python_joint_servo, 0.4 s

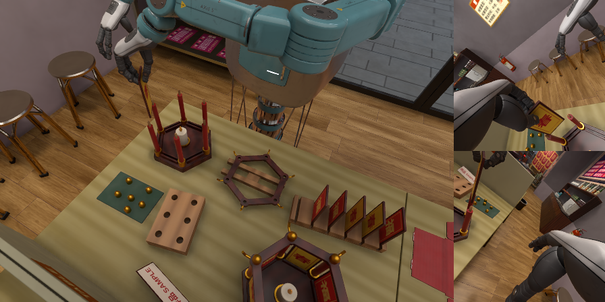R joints 19 104 -24 133 63 -47 54, 400 -380 1035, 0 0 -100, 100 0 0, 96, tips 15 -12 123, 24 105 124, 6 106 125. L joints 102 2 -89 81 74 -62 38, 496 -134 1094, 1 1 -100, -68 73 0, 2, tips 15 -38 124, 24 -56 125, 7 -54 125. Torso joints 345. Base. Camera 762 377 1500, -47 -38 -80, -66 75 3
right.servo_j([0.330, 1.808, -0.421, 2.315, 1.093, -0.819, 0.935])
right.gripper.move(0.096)
right.move_thumb(0.015, -0.012, 0.123)
right.move_index(0.024, 0.105, 0.124)
right.move_middle(0.006, 0.106, 0.125)
left.servo_j([1.777, 0.026, -1.557, 1.412, 1.288, -1.075, 0.659])
left.gripper.move(0.002)
left.move_thumb(0.015, -0.038, 0.124)
left.move_index(0.024, -0.056, 0.125)
left.move_middle(0.007, -0.054, 0.125)
torso.move(0.345)
base.move(0.000, 0.000, 0.000)

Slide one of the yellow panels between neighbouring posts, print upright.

left.servo_j([1.679, 0.024, -1.609, 1.411, 1.209, -0.999, 0.616])
left.gripper.move(0.000)
left.move_thumb(0.015, -0.040, 0.123)
left.move_index(0.023, -0.054, 0.126)
left.move_middle(0.006, -0.053, 0.125)
